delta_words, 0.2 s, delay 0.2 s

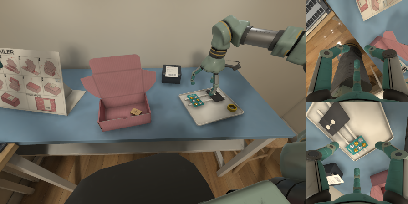R 254 384 486, 0 100 0, -78 0 -63, 98, tips 0 -57 147, 50 29 147, -50 28 147. L -401 167 261, -4 99 17, 9 -16 98, 44, tips 0 30 147, 25 -15 147, -26 -15 147. Base. Head -15 46. Camera 512, 0 72 70, 100 0 0

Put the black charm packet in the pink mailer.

R right 55 down 22 away 26 cw 15 open 1t500500500i500500500m500500500 L right 0 open 1i501500500m499500500 B500500500
